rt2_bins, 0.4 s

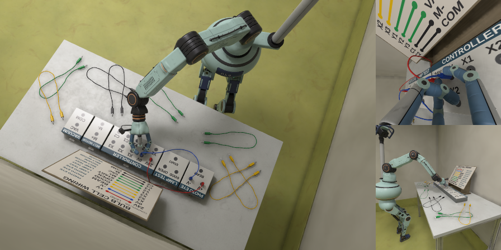R 574 -412 98, 86 16 -48, -48 -7 -88, 28, tips 0 28 103, 17 9 146, -17 10 147. Base. Camera 881 -323 1531, -31 8 -95, -9 99 11

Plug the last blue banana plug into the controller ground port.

0 128 128 128 128 128 128 251 128 128 128 118 123 126 139 122 126 128 128 128
